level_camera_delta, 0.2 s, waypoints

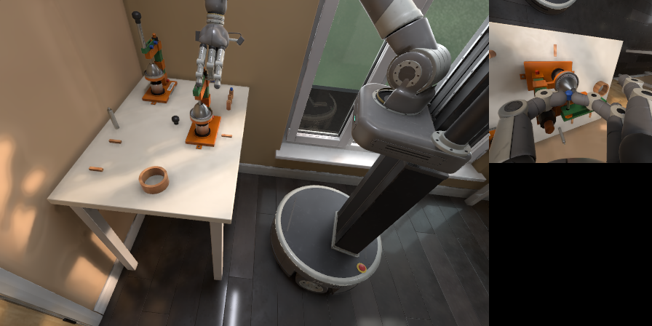R -85 428 794, -3 91 -40, -6 -41 -91, 7, tips 0 -18 158, 30 95 176, 0 12 160, -30 95 176. Base. Camera 1426, 6 74 67, 100 -8 0

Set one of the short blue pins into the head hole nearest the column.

R496500500500501499493t500505497i500500500m500491495r500500500 B500500500
